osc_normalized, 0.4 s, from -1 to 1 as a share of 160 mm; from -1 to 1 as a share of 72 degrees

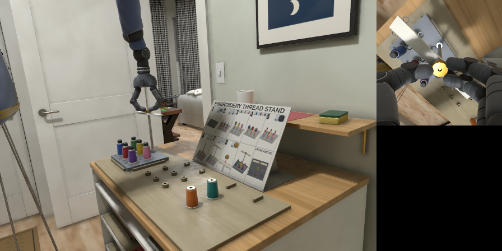R 682 104 238, 0 0 -100, 85 -53 0, 17, tips 0 -21 158, 15 19 159, -15 17 158. Camera 343 -1099 422, 40 89 -21, 90 -42 -8

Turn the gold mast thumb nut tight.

[0.003, -0.003, -0.001, 0.001, -0.004, -0.606, 0.98, 0.000, 0.000, 0.000, 0.000, 0.000, 0.000, 0.000, 0.000, 0.000]
